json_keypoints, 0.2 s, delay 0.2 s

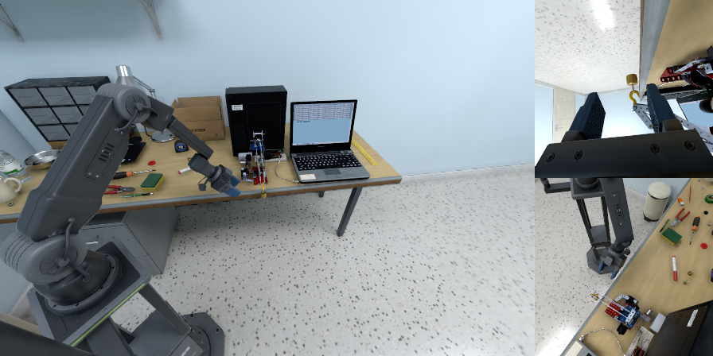R 497 22 70, 47 -48 -74, 71 71 0, 57. Camera 88 -449 636, 61 46 -64, 60 -80 0
{"arm": {"points": [440.7, 78.9, 158.7, 470.1, -5.2, 69.7, 524.3, 49.0, 69.4]}}

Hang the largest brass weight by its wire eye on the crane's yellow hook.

{"done": true}
